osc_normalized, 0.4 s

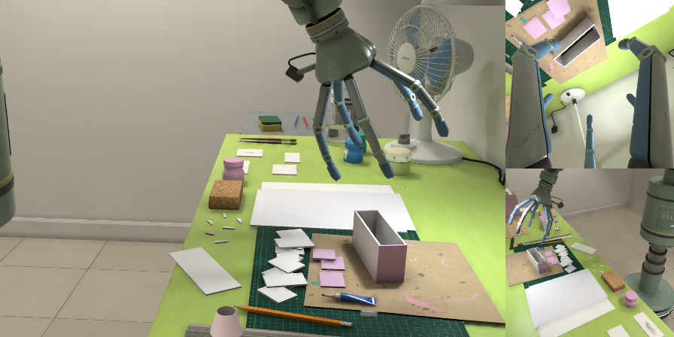R 508 -630 209, 40 -30 -87, 69 -52 50, 169, tips 0 -91 191, 86 -28 191, 53 73 191, -53 73 191, -86 -28 191. Camera -274 -1178 455, 64 71 -29, 74 -67 2

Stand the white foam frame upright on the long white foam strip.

[0.002, 0.000, -0.218, 0.000, 0.000, 0.000, -0.86, 0.000, 0.000, 0.000, 0.000, 0.000, 0.000, 0.000, 0.000, 0.000, 0.000, 0.000, 0.000, 0.000, 0.000, 0.000]
